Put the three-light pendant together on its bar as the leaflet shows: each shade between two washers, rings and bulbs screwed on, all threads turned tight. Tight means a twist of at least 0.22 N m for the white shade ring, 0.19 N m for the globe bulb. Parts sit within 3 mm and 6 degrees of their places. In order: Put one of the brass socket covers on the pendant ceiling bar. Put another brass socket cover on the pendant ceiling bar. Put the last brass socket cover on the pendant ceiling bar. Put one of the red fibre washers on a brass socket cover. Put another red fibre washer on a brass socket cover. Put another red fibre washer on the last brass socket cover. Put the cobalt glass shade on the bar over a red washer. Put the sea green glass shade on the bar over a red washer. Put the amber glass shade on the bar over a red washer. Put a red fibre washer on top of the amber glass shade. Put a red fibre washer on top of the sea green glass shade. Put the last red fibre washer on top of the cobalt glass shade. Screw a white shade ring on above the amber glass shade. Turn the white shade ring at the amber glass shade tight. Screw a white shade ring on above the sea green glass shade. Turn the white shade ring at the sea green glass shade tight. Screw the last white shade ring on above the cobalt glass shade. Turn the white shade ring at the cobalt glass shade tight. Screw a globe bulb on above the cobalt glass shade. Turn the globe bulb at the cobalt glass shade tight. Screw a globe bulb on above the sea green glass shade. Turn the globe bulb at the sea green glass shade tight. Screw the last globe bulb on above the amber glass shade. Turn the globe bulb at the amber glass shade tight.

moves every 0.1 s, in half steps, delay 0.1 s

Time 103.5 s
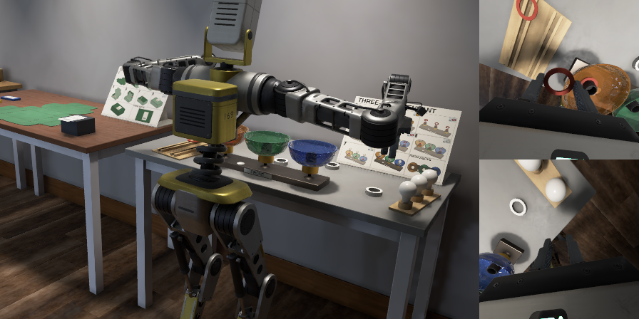C518 R621603594500600500534500406028e591566531 L476604719500600501593500462057e406564708

L587502436
L587506436
L585506436e600502531
L585506436e599496525
L584506438e603482518
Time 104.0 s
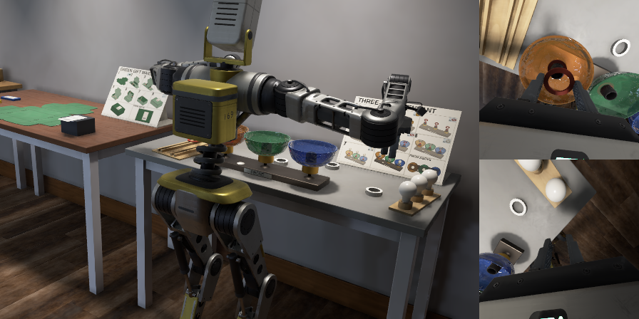C518 R621603594500600500534500406028e591566531 L499604702499600500593501462057e431566719

L584506438e604482510
L584508438e607494500
L584512438e609502490
L580522439e602506483
L573530444
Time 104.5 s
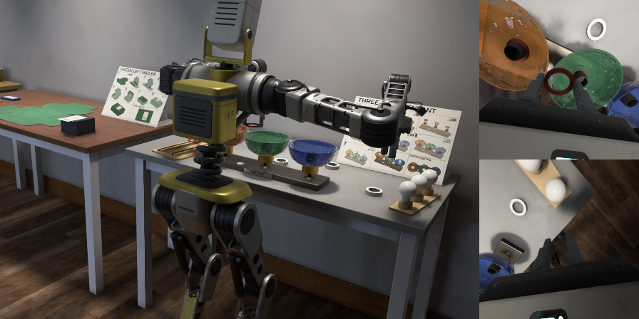C518 R621603594500600500534500406028e591566531 L519606687500600500593501462057e460563721

L552532461
L527530480
L509520493
hold
hold
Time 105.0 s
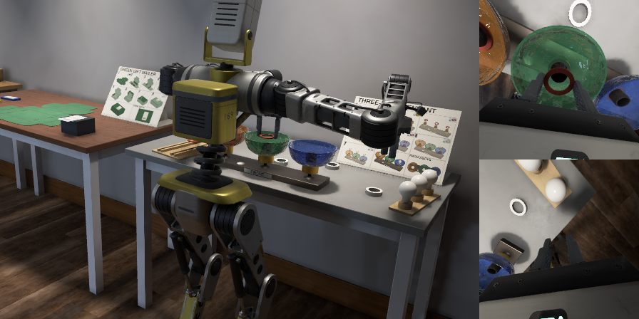C518 R621603594500600500534500406028e591566531 L533614676500600500593500463057e474567717

hold
L500514502
L500530502
L500534502
L500532502
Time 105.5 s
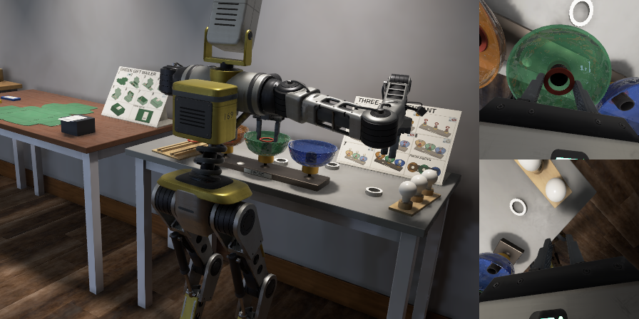C518 R621603594500600500534500406028e591566531 L533617676500600500593500462057e474568717

L500532500
L500532500
L500530500
L500524500
L500514500
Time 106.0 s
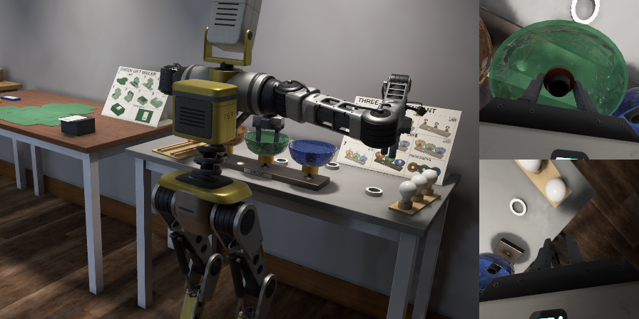C518 R621603594500600500534500406028e591566531 L533626676500600500593500462057e473573716

hold
hold
hold
L500500500500500500510
hold
hold
